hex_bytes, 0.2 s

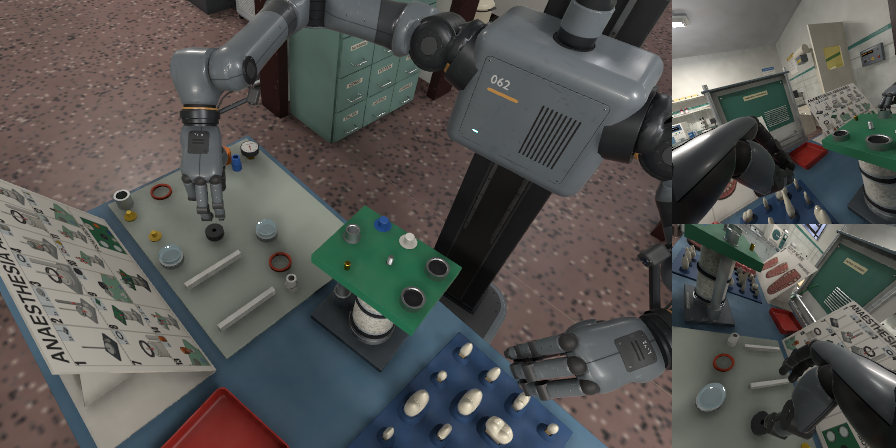R -174 593 531, 3 100 -3, 2 -3 -100, 56, tips 17 10 123, 27 83 124, 6 83 125, -13 40 66. L 260 487 202, -55 82 15, 77 44 46, 0, tips 16 -38 123, 24 -49 124, 6 -50 124, -13 -51 121. Base. Camera 723, 6 77 63, 100 -7 0

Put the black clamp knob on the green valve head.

74C7949388367E18D568E800800800800800800800800800800800800800800800800800800FFF800800800800800800800800800800800800800800800
